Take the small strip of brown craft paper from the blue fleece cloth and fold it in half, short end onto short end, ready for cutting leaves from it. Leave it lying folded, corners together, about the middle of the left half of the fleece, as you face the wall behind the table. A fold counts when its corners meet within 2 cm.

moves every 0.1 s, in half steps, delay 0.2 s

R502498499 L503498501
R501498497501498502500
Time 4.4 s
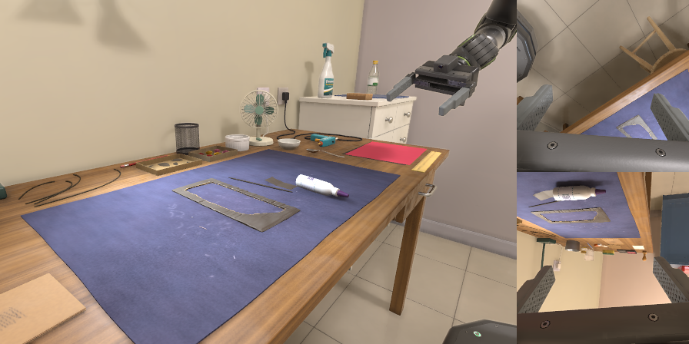C517 R580512407423550461553516417110e669462480 L576497282475595519404478482110e649477300

R496496493504492507500 L504498499
R484494484509480516500
R471490470518466528500
R463488457525452538500
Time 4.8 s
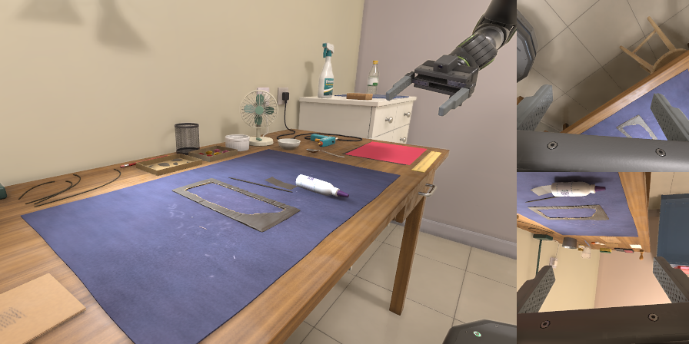C517 R578511406423547457558523422110e666463482 L576497282475595519404478482110e649477299

R460488448531440549500
R459490440538430559500
R460494437545422565500
R464502442550416570500
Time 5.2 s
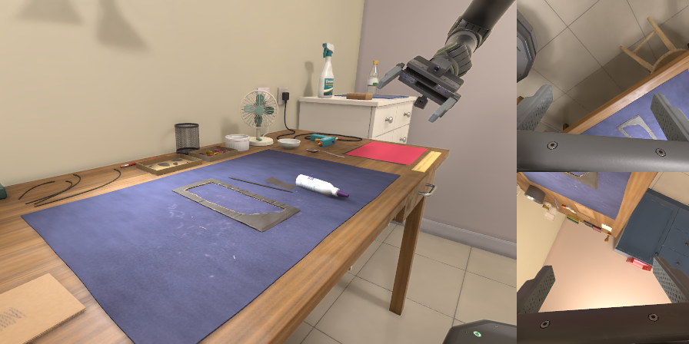C517 R568509394433534434569561461110e647465485 L576497282475595519404478482110e649477299

R462512456558412574500
R454522475563410576500
R441528498569412576500
R423526523572418573500
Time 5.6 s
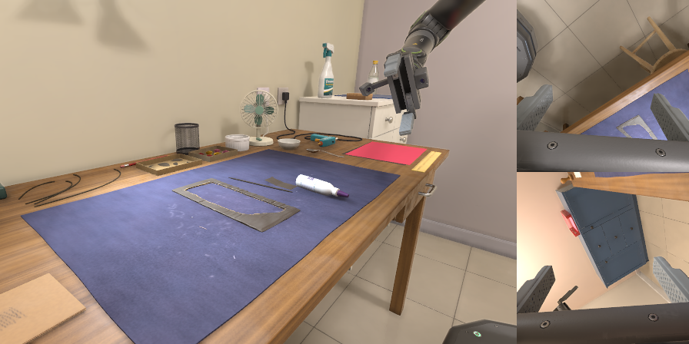C517 R560511385462537415535591524110e625463486 L576497282475595519404478482110e649477300

R404516546574426566500
R389500566574436560500 L504498501
R382480577572448554500
R383464580566458546500
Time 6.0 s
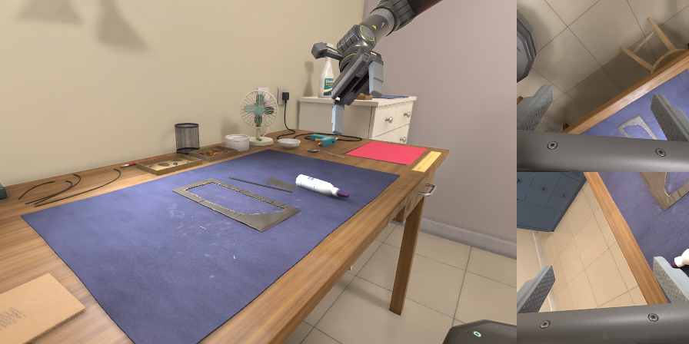C517 R541516392484569429460561568110e597451483 L576497282475595519404478482110e649477300

R394452575557468538500
R414450564547478529500
R438456550534488520500
R466470530521494512500
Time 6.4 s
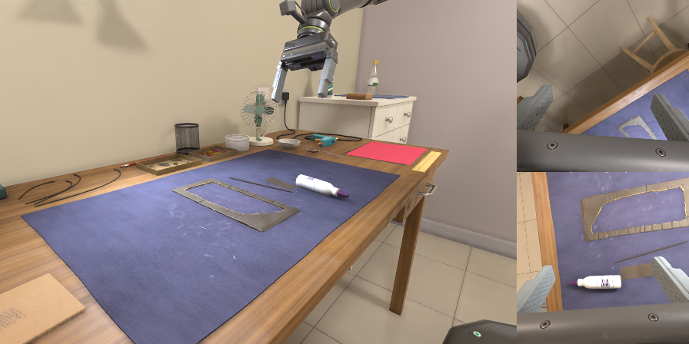C517 R515508408475589462427509568110e581436477 L576497282475595519404478482110e649477300

R490486514508498506500
hold
hold
hold
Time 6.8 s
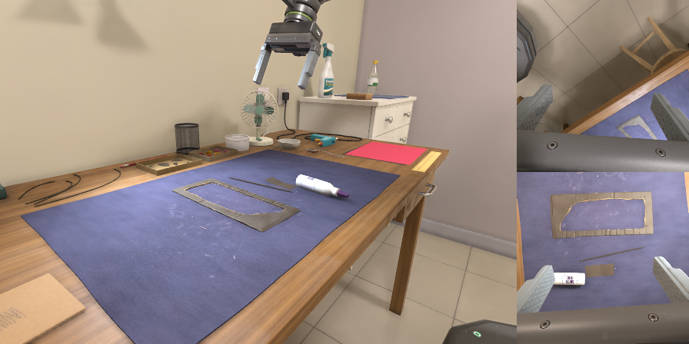C517 R508503414470591473424494565110e578430475 L576497282475595519404478482110e649477300

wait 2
R508496499
R508494499
R506494500
hold
